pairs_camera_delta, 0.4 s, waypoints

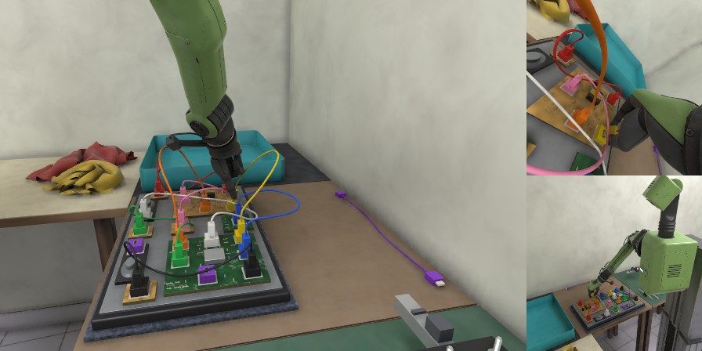R -70 34 784, 24 91 35, -8 -34 94, 5, tips 13 33 124, 16 63 126, 7 45 63, -10 43 56. Base. Camera 359, -1 -95 -32

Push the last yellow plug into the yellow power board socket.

position x=-2 y=+2 z=+0 rotation rx=+0.6 ry=+0.2 rz=+2.1 grip=-5 thumb thumb_x=+3 thumb_y=+13 thumb_z=-4 index index_x=+1 index_y=-13 index_z=-4 middle middle_x=+0 middle_y=+0 middle_z=+0 ring ring_x=+0 ring_y=+0 ring_z=+0 | base forward=+0 left=+0 turn_left=+0.0
